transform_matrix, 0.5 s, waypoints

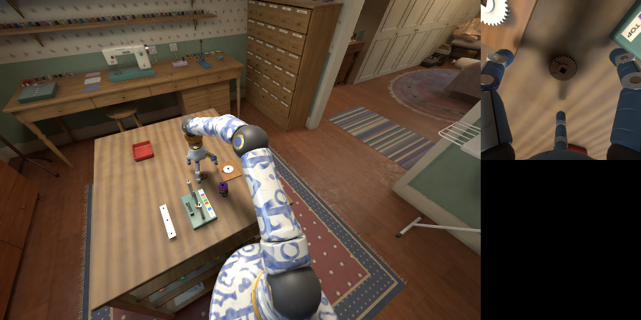R 635 147 55, 0 0 -100, -25 97 0, 140, tips 0 -76 147, 68 39 147, -68 39 147. Base. Camera 18 129 719, 67 -19 -72, -28 -96 0
matrix: -0.970 -0.245 -0.001 0.635 -0.245 0.970 -0.003 0.147 0.001 -0.002 -1.000 0.055; gripper: 0.140; thumb: 0.000 -0.076 0.147; index: 0.068 0.039 0.147; middle: -0.068 0.039 0.147
base: 0.000 0.000 0.000

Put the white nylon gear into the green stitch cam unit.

matrix: -0.970 -0.245 -0.001 0.641 -0.245 0.970 -0.002 0.101 0.001 -0.002 -1.000 0.055; gripper: 0.104; thumb: 0.000 -0.062 0.147; index: 0.049 0.028 0.147; middle: -0.049 0.028 0.147
